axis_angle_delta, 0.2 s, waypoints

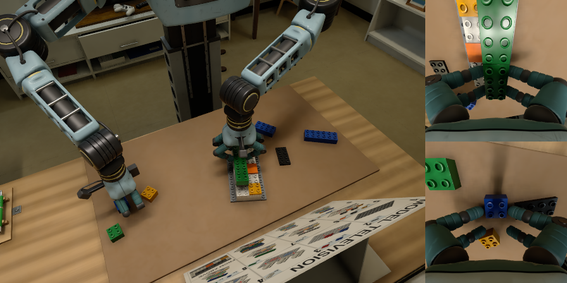R 432 -384 16, 0 0 -100, -98 -18 0, 33, tips 19 -25 110, 19 24 109, -19 24 109, -19 -24 109. L 451 -69 60, 0 1 -100, -35 -94 -1, 25, tips 19 20 107, 19 -21 106, -19 -21 106, -19 20 106. Base. Camera 879 -294 682, -62 22 -75, 39 92 -5

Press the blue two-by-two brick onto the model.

right position: 0.1 0.0 0.0; rotation: 0.42 -0.15 0.90 0.7; gripper: 1.8; thumb: 0.0 1.1 0.0; index: 0.0 -1.2 0.0; middle: 0.0 -1.2 0.0; ring: 0.0 1.2 0.0
left position: -0.1 0.0 -0.1; rotation: 0.93 0.31 -0.18 0.6; gripper: 1.0; thumb: 0.0 -0.6 -0.3; index: 0.0 0.9 -0.5; middle: 0.0 0.9 -0.5; ring: 0.0 -0.9 -0.5
base: 0.0 0.0 0.0
